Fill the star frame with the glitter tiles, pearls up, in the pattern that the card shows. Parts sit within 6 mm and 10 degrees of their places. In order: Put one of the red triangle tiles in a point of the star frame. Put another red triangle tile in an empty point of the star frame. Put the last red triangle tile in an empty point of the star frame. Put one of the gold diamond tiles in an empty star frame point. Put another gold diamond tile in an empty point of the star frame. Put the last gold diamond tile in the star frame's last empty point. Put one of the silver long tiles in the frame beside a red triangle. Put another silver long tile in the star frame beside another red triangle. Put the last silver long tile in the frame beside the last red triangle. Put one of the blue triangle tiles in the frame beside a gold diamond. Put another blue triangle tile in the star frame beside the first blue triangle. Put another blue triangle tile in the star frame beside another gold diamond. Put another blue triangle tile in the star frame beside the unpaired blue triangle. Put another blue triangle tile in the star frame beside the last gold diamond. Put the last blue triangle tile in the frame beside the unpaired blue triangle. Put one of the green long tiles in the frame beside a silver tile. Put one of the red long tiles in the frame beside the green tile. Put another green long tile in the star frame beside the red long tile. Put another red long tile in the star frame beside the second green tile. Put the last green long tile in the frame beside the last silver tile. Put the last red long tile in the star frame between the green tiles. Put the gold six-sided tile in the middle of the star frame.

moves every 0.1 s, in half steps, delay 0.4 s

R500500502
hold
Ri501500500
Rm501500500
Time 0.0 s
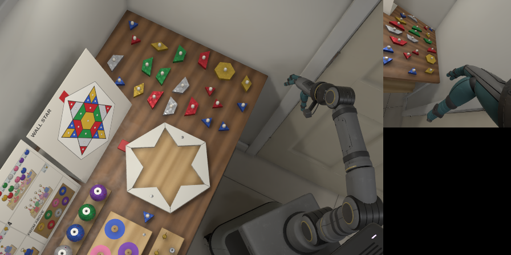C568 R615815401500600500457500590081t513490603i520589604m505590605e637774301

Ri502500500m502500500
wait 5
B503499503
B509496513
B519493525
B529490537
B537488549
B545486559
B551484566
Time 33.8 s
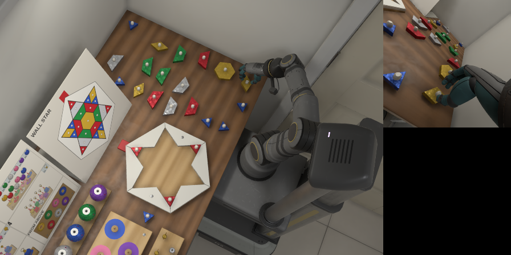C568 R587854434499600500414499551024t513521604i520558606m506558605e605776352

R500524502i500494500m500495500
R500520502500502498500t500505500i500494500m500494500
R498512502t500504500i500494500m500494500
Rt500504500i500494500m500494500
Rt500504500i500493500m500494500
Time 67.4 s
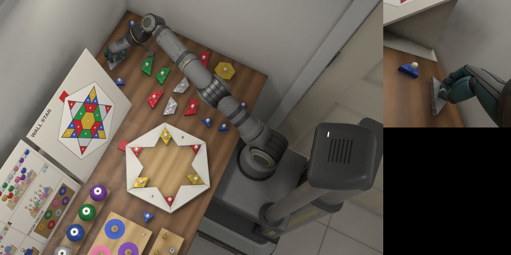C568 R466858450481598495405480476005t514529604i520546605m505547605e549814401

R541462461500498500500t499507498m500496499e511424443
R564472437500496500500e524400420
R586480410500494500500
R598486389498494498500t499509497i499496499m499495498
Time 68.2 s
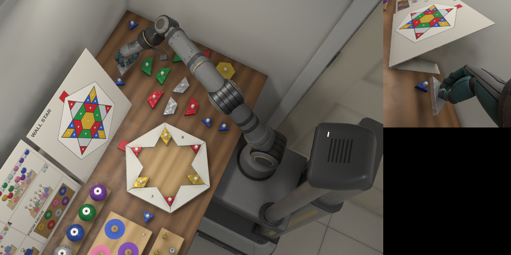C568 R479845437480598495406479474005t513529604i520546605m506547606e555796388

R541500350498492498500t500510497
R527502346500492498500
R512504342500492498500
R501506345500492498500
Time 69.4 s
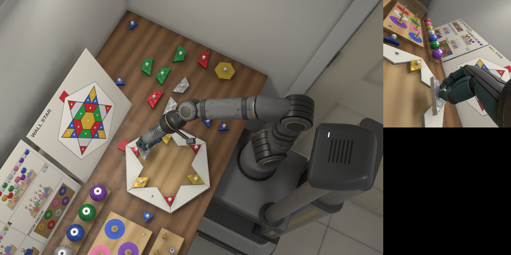C568 R498847363483598493409481463004t513530604i520545605m505547605e599774368

hold
R500502500502498500500
R498510502508494497500
R498520500513492494500
R498528500511494495500
R500530502i499497499
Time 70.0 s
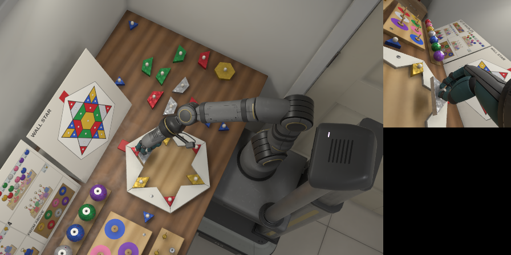C568 R498847361483598492409481463004t513530604i520546605m505547605e599774368

R500528502
R500522502t499508497
R498518502
R498514504
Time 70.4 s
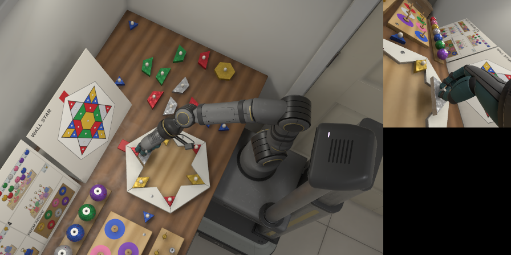C568 R497850361485599498410486459004t513530604i520546605m505547605e597774368

R496512503
R494508503
R494506503
R496502503
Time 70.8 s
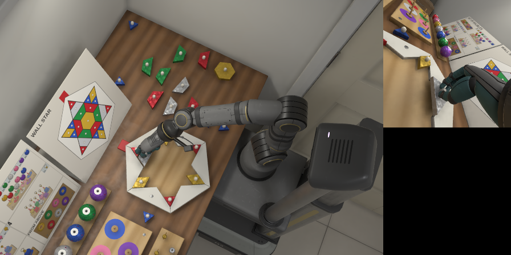C568 R497854361485599498410486458004t513530604i520546605m505547605e595774367

hold
R498500502
hold
hold
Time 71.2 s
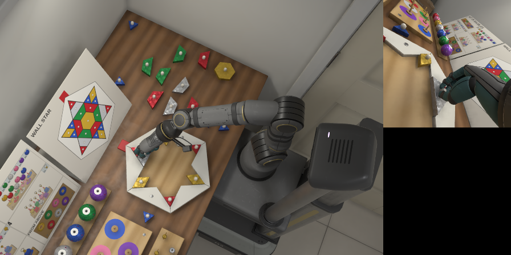C568 R496856361485599498410486458004t513530604i520546605m505547605e593774367

Rt500504499i500499500m500498499
Rt500501500i500501500m500500501
Rt500499500m500501500
Rt500499500i500502500m500502500
R500498502t500498500i500502500m500503500
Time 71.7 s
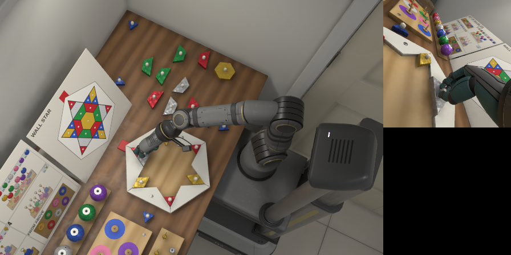C568 R496856362485599498410486458004t513530604i520545605m505547605e592774367

Rt500497500i500503500m500503500
R500494502t500491500i500510500m500509500
R500488502t500493500
R500478502t500496500
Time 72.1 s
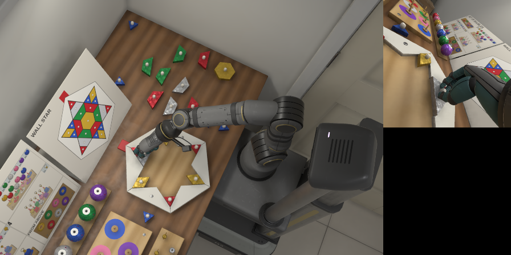C568 R496856362485599498410486458008t513528604i520547605m505549606e592774367

R500470502
R503466510500500498500
R509466521500502496500
R520472547501508494500
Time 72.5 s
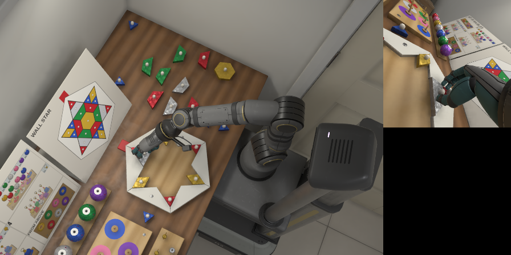C568 R496855362485599498410486458023t513520604i520556605m505557606e593774367

R533480573501512494500m501500499
R544490600501518490500
R554500620501520488500
R558510630500522486500
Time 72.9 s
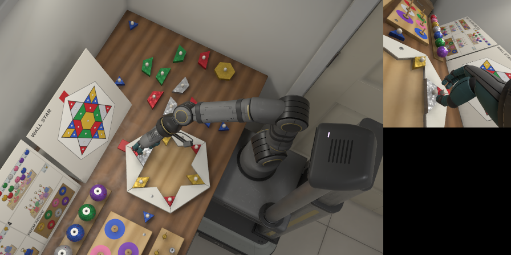C568 R497849364486599498410487459025t513520604i520557605m505558606e596774368

R558518630499522488500
R552522617499520488500
R544526600501516490500
R532524570501512492500
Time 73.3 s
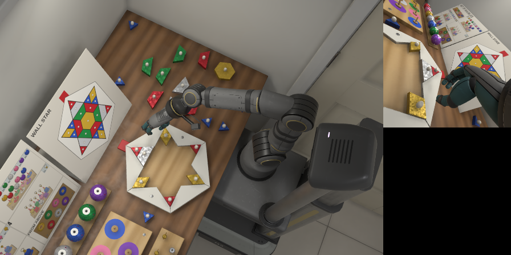C568 R506848383492600500405493469025t513520604i520557605m506558605e601774368

R519520545501508494500
R509512521
hold
R500500502
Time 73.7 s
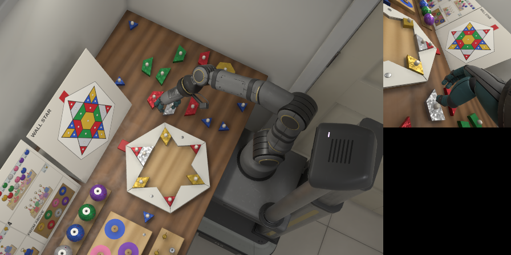C568 R515852403499600500402499481025t513520604i520557605m506558605e600774369

hold
hold
hold
hold
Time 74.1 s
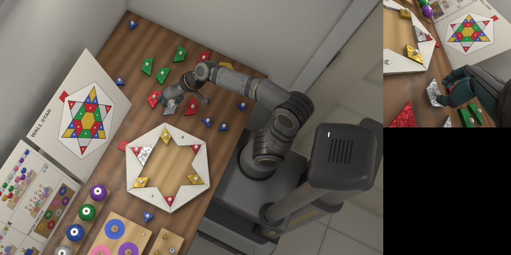C568 R517854407501600500401501483025t513520604i520557605m506558605e597774370

hold
R498502502
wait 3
R504510500500500502500t500502500i500498500m500498500
R506522499498502502500t500505500i500496500m500496500
R504526500
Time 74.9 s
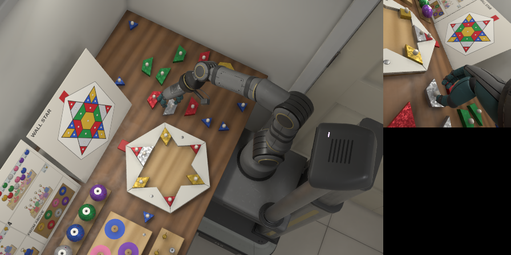C568 R517854407501600501401501483025t513520604i520557605m506558605e597774370

R502520500t500504500i500496500m500496500
R500512500t500504500i500496500m500496500
Rt500504500i500496500m500496500
Rt500504500i500496500m500496500
R500500502t500504500i500496500m500496500
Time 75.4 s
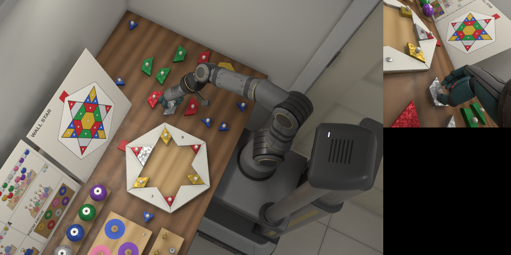C568 R517856407500600500401500484020t513523604i520555605m506556605e596774370

Rt500504500i500496500m500496500
Rt500499500
Rt500504498i499499499m499499499
Rt501508497i499498499m499498498
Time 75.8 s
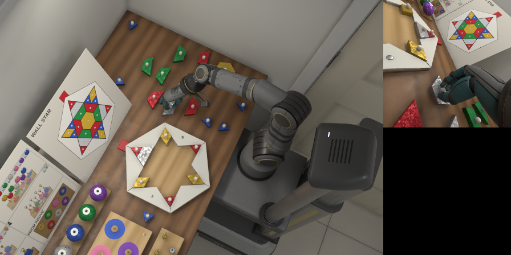C568 R517859407500600500401500484009t513528604i520550605m506550605e595774370

Rt501512496i499497498m499497498
Rt501510497
Ri499496498
R500498500
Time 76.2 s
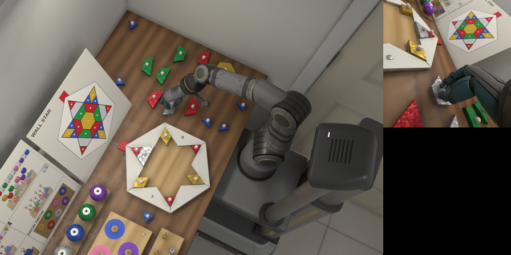C568 R517859407500600500401500484007t513528605i520547605m506548605e595774370

R500490500i499495499
R500480502
R500468502
R500458500500498500500t500508497m500495498
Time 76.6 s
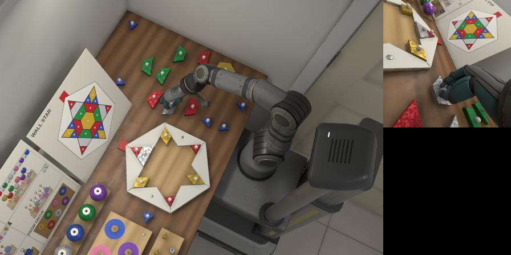C568 R518859407500600500401500484004t513531604i520548605m505548605e595774370

R501452494500496500500
R504456486500490500500
R510464469500478500500e536502502
R519474448500464500500e538504503
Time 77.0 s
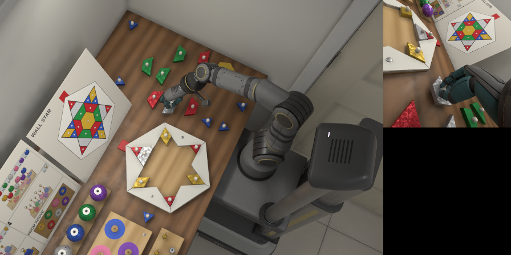C568 R518856407500600500401500484004t513531604i520548605m505548605e597774370

R527484427500450500500
R531490413500440500500
R534496405500434502500
R534500403498432502500
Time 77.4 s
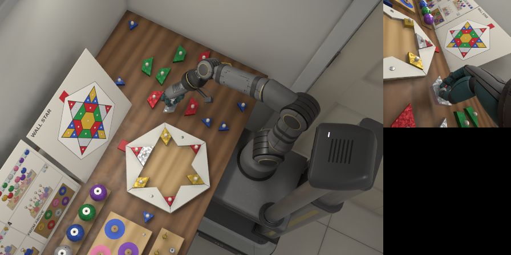C568 R518847404500600500402500478004t513531604i520547605m505548605e602774369

R534504403498432500500
R532506405498434500500
R529508415498440500500
R525510429498450500500
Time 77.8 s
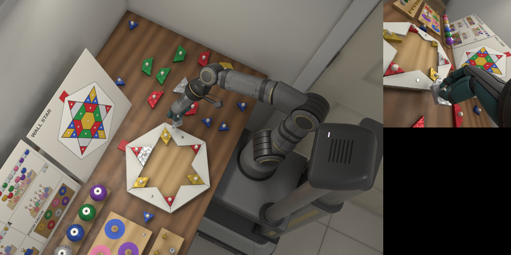C568 R523845392499600501413500450004t513531604i520547605m505548605e610775370

R518510450498464500500
R512508469498478500500
R506504487
hold
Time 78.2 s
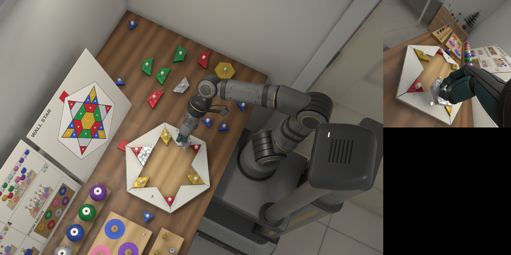C568 R530846372498600500445499416004t513531604i520547605m505548605e613776371

hold
hold
R500508502492498501500
R500516502488496502500
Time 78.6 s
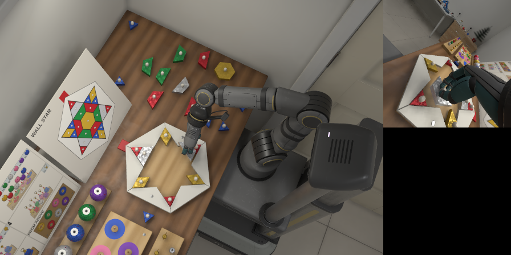C568 R533848365498600499460498408004t513531604i520547605m505548605e613776372

R500524504490496503500
R500526504t499508498i498495498
R500526502
R500524502
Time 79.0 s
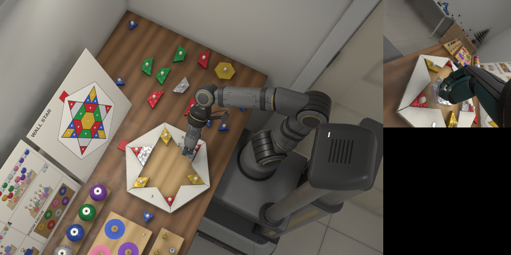C568 R533848365498600496461496408004t513531604i520547605m505548605e612776372

R500520502
R500514502
R504510502
R505506505
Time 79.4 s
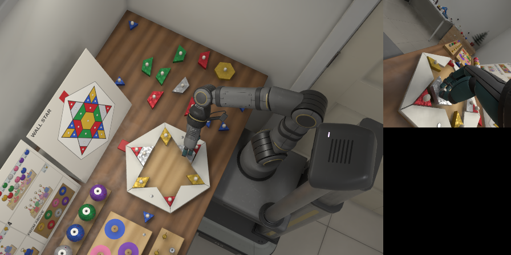C568 R533853365497600493462492408004t512531604i519547605m505548605e609775372

R505504505
R503504504
hold
hold
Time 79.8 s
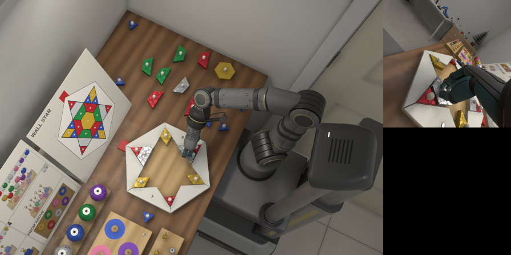C568 R533856365497600493462492408004t512531604i519547605m505548605e607775372

hold
Rt500504499i500498499m500498499
Rt500499500i500499500m500499500
R500500502i500501500m500501500
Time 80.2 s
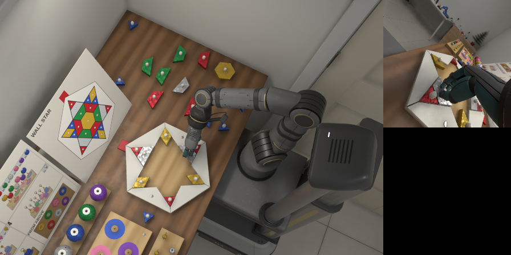C568 R534856365497600493462492408005t512531604i519547605m505549605e608775372

Rt500498500i500502500m500502500
R500498502498502500500t500498500i500502500m500503500
Rt500497500i500503500m500503500
R500494502t500492500i500508500m500508500
R500488502t501493500m500506500
R500478502m501504500
R498472502
R497468510i500501500
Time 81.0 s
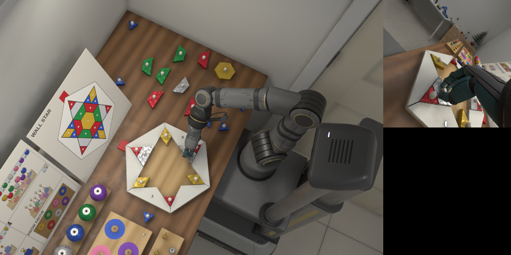C568 R534856365497600492462492408010t511528604i520550605m505552605e608775372

R497466524502502500500
R496472552502508500500
R492478578502516498500
R489488607502522496500
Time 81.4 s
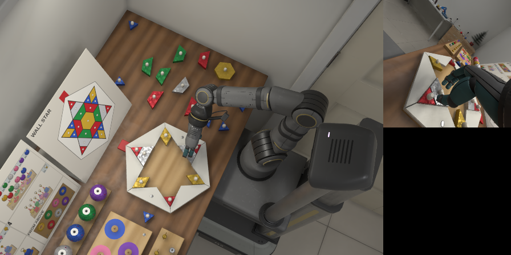C568 R534853366497600492461492408023t512521604i520557605m505557605e610776372

R486492627504524497500
R484500641504526497500
R486508645506526497500
R486516647506528497500
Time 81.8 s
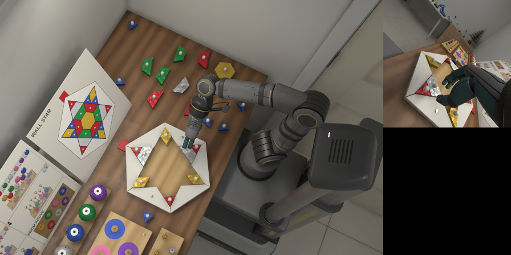C568 R533848374497600493457493410024t512521604i520558605m506558605e610776372

R486522643506528497500
R486528627504524499500
R489530607504520499500
R492528578504514499500
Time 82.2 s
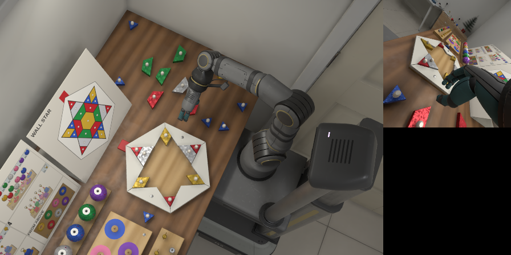C568 R531847398498600496443495418024t512521604i520558605m506558605e595774371

R494522548502510500500
R497512522502504500500e477512509
hold
hold
